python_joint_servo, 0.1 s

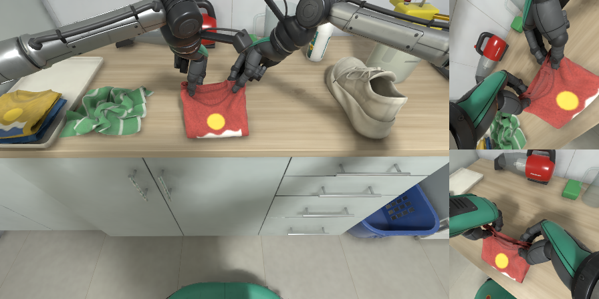R joints 92 38 -86 85 97 -55 47, 566 -24 973, -36 50 -79, 93 21 -29, 4, tips 15 39 123, 23 57 125, 6 58 124, -10 43 56, -22 42 51. L joints 90 31 -80 96 54 -86 49, 561 78 968, -8 23 -97, -98 17 12, 1, tips 16 -39 123, 24 -55 125, 7 -55 124, -10 -43 56, -22 -42 51. Torso joints 249. Base. Head 0 46. Camera 131 0 1293, 60 0 -80, 0 -100 0
right.servo_j([1.602, 0.659, -1.501, 1.482, 1.691, -0.968, 0.827])
right.gripper.move(0.004)
right.move_thumb(0.015, 0.039, 0.123)
right.move_index(0.023, 0.057, 0.125)
right.move_middle(0.006, 0.058, 0.124)
right.move_ring(-0.010, 0.043, 0.056)
right.move_little(-0.022, 0.042, 0.051)
left.servo_j([1.566, 0.541, -1.403, 1.671, 0.947, -1.509, 0.849])
left.gripper.move(0.001)
left.move_thumb(0.016, -0.039, 0.123)
left.move_index(0.024, -0.055, 0.125)
left.move_middle(0.007, -0.055, 0.124)
left.move_ring(-0.010, -0.043, 0.056)
left.move_little(-0.022, -0.042, 0.051)
torso.move(0.249)
base.move(0.000, 0.000, 0.000)
head.move(0.001, 0.801)

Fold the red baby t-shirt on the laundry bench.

right.servo_j([1.587, 0.618, -1.496, 1.403, 1.715, -0.989, 0.785])
right.gripper.move(0.000)
right.move_thumb(0.018, 0.057, 0.115)
right.move_index(0.022, 0.047, 0.122)
right.move_middle(0.005, 0.050, 0.120)
right.move_ring(-0.011, 0.043, 0.055)
right.move_little(-0.021, 0.041, 0.051)
left.servo_j([1.558, 0.516, -1.407, 1.610, 0.952, -1.491, 0.818])
left.gripper.move(0.000)
left.move_thumb(0.018, -0.058, 0.115)
left.move_index(0.021, -0.044, 0.121)
left.move_middle(0.006, -0.047, 0.120)
left.move_ring(-0.011, -0.042, 0.056)
left.move_little(-0.021, -0.042, 0.051)
